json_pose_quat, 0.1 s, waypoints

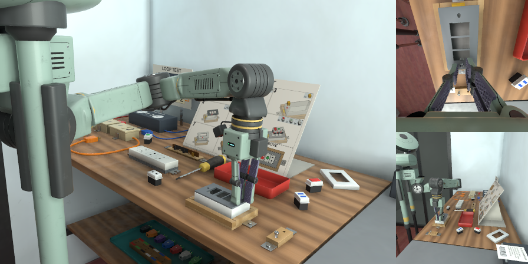R 392 -383 61, 0 1 -100, 89 -46 0, 16. Base. Camera -281 -521 384, 91 33 -27, 35 -94 4
{"arm": {"position": [0.392, -0.383, 0.061], "rotation": [0.003, -0.854, -0.520, 0.000], "gripper": 0.016}, "base": [0.000, 0.000, 0.000]}

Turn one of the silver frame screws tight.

{"arm": {"position": [0.392, -0.383, 0.062], "rotation": [0.003, -0.845, -0.535, 0.000]}}
